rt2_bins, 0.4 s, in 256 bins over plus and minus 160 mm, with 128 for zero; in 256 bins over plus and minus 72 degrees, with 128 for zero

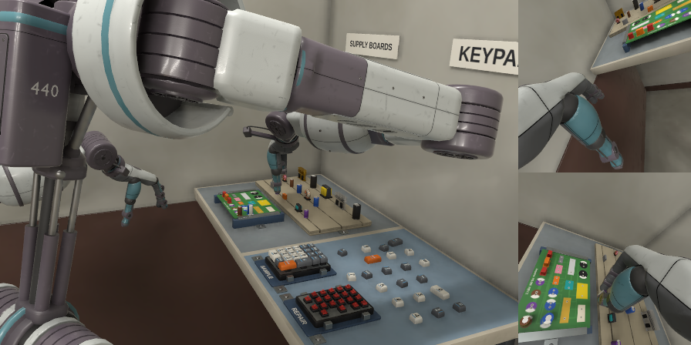R 628 3 85, 2 0 -100, 86 51 1, 0, tips 21 45 153, 25 71 156, 9 54 81. L 425 338 -13, 5 2 -100, -100 2 -5, 119, tips 21 14 152, 30 -130 154, 6 -130 154. Base. Camera -409 -621 528, 79 52 -32, 56 -83 2

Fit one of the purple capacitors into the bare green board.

0 105 140 131 129 127 185 255 128 128 128 128 128 128 128 129 128 128 128 128 128 128 128 0 128 128 128 128 128 128 128 128 128 128 128 128
